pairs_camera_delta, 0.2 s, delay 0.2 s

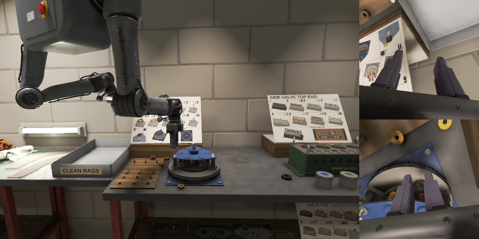R -27 134 1019, 2 98 18, 33 -18 93, 20. L -353 -36 1153, 24 88 40, -75 -10 65, 52. Base. Camera 419, -2 -98 -18

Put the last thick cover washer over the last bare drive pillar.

R: position x=+80 y=-41 z=+7 rotation rx=-0.5 ry=-9.7 rz=-2.0 grip=-20 | L: position x=+0 y=+0 z=+0 | base forward=+0 left=+0 turn_left=+0.0
